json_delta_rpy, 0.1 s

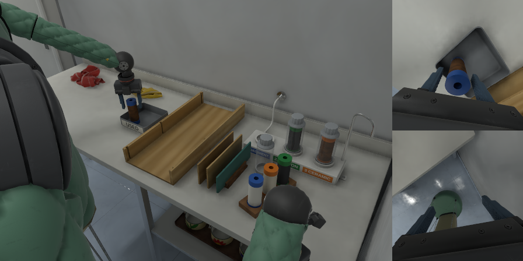R 455 -292 132, 0 0 -100, 0 -100 0, 110. L 544 660 96, 0 0 -100, 82 -58 0, 66. Base. Camera 113 -533 804, 44 69 -58, 82 -57 -6

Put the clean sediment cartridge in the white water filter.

{"left": {"position": {"x": -0.1, "y": 0.0, "z": 7.7}}}
